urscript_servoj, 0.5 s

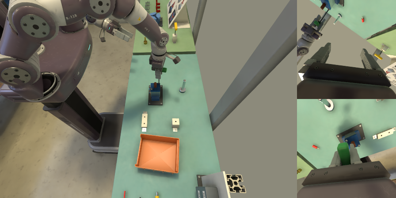R joints -28 50 25 67 -1 39 -137, 483 38 1021, 0 -1 -100, -24 -97 1, 24. L joints 68 21 63 120 -73 -69 2, 307 265 1098, 87 -24 -43, 4 91 -42, 94. Torso joints 903. Base. Camera 479 -482 1602, -7 53 -85, 100 4 -6
servoj([-0.4940, 0.8773, 0.4279, 1.1667, -0.0125, 0.6747, -2.3964]) # right
rq_move(191) # right
servoj([1.1841, 0.3620, 1.1037, 2.0980, -1.2712, -1.2111, 0.0374]) # left
rq_move(0) # left
set_torso([0.903])
set_base([0.000, 0.000, 0.0000])

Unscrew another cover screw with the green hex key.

servoj([-0.4894, 0.8549, 0.4333, 1.1835, 0.0052, 0.6711, -2.3090]) # right
rq_move(255) # right
servoj([1.1855, 0.3608, 1.1048, 2.0997, -1.2718, -1.2114, 0.0351]) # left
